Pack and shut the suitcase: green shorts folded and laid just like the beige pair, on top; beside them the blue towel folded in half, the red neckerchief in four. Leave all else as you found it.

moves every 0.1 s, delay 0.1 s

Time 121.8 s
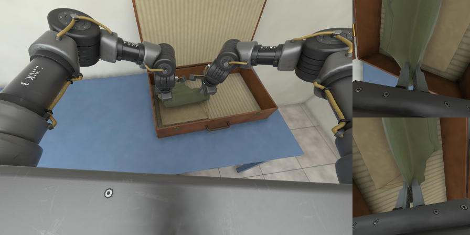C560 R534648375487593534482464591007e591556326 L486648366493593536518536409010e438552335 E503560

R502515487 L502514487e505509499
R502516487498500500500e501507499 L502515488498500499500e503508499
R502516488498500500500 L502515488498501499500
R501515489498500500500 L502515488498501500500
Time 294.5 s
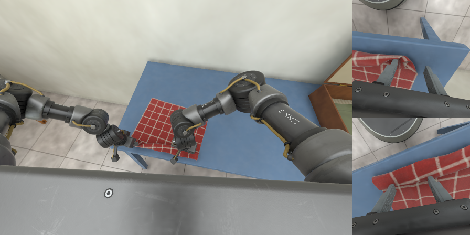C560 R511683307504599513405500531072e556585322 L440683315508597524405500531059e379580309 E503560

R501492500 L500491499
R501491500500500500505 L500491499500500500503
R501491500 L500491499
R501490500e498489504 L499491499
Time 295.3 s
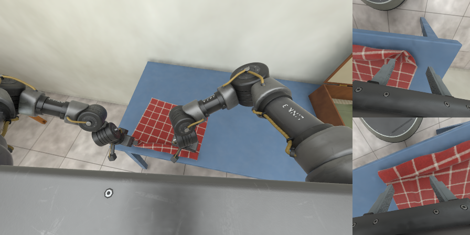C560 R511676307504599513405500531080e556579324 L440676315508597525405500531070e378576310 E503560

L500497499
R500499500
hold
hold
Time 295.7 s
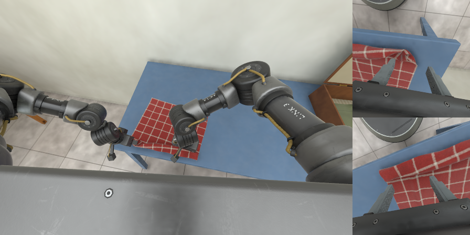C560 R511675307504599513405499531080e556579324 L439675315508597525405500531070e378575310 E503560

R500499501500503500500 L500500501500498500500
R501499501500506500497 L501499502499495500500
R501499502500509500500e498495502 L501499504499492499500
R502499502499512501500e496489503 L502499505498489499497
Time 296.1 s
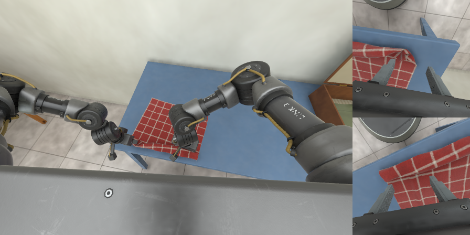C560 R511674307504599513407499536077e556578324 L440674315508597524404501526070e379575310 E503560

R502498503499515501500 L502498506498485499500e512495511
R502498504499516502497 L503498507497483499500
R503499504499517502500 L504498507497483499500
R503499504499518502500 L504498507497483499500
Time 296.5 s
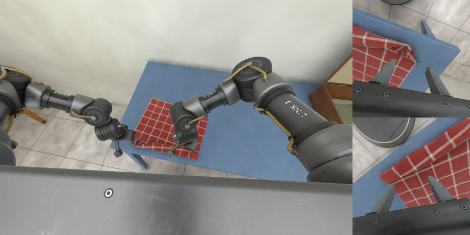C560 R512674309505599510418498558074e557576325 L441674318504598522400504503067e384573315 E503560

R502498504500518501500 L504498508497483499500
R502499504500518501497 L504499508497483499500
R502499504499517501500 L504499508497483499497
R503499504499517502500 L505499507497483498500
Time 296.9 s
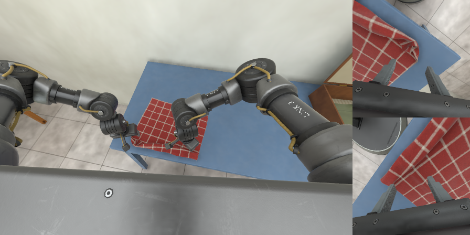C560 R513673310505599509433497574071e558577325 L442673321501598519402505481067e387573317 E503560

R503499504499517502500 L506499508497483499500
R503499504499518502496e505498501 L506500508497483499500
R503500505499518501500e502492503 L506499509497483499500
R503500505500518501500e501491503 L506499509497483498497
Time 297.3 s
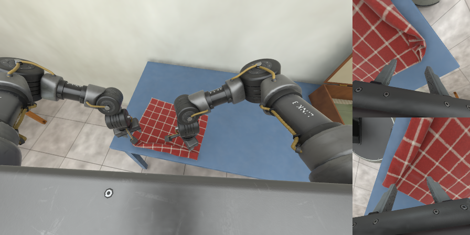C560 R514673312505600506454497589067e561577325 L444673324499599514409505458064e391573320 E503560

R502499505500518501500e503494502 L507499509498483498500
R503499505499517502496 L507500508498483499500
R503499505499517502500 L507500509497483499500
R503500505499517501500 L508499509497483499500e510499505
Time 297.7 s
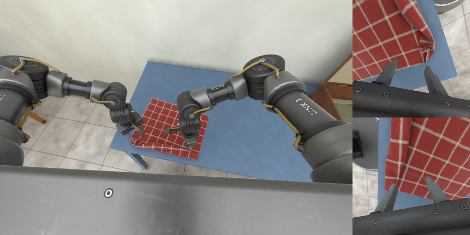C560 R515672314504600504477497597063e563574326 L447673328498599511423505437061e395573322 E503560

R503500505499518501500 L508499509497483499500e510498505
R503500505499518501496 L508500509497483499497e508500504
R503500505500518502500 L508500510497483498500e508501503
R502500505500517502500 L508500509497483498500
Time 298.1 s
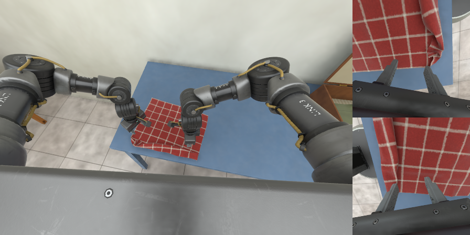C560 R516673316503600502503498600059e566576326 L450673332498600505440503420058e398573323 E503560

R503499505499517502500 L508499510497483499500
R503500505499517501496 L508500509497484499497
R503501506500514501500 L509501510498487499500
R503505506500510501497 L509504511499490499497
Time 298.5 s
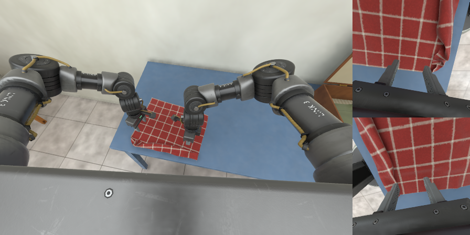C560 R517673319501600500529499596055e571578325 L454673336500600501462501407055e402574325 E503560

R503511506 L510512511
R503518506500502500497 L511519511500498500497
R504522506500500500500 L511522510500500500500
R503522505 L510521510
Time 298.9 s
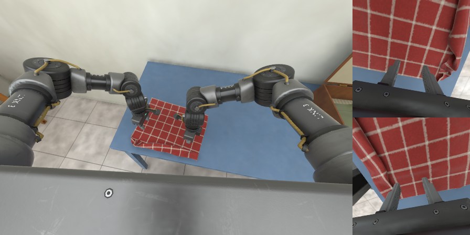C560 R519679321501600500533500594049e572582324 L458679341500600500467500406049e408578325 E503560

R503517504 L508517507
R501511502 L505511505
R500505501 L502505502
L501502501
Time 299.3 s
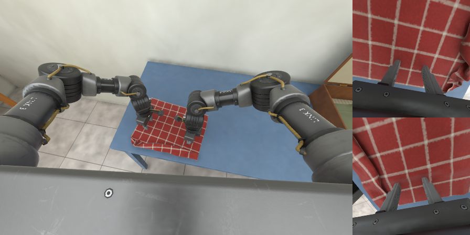C560 R519684323500600500533500594049e572585322 L460684343500600500467500406049e412581325 E503560

hold
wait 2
R500501500 L500500500
R500502500 L500501500
L500503500
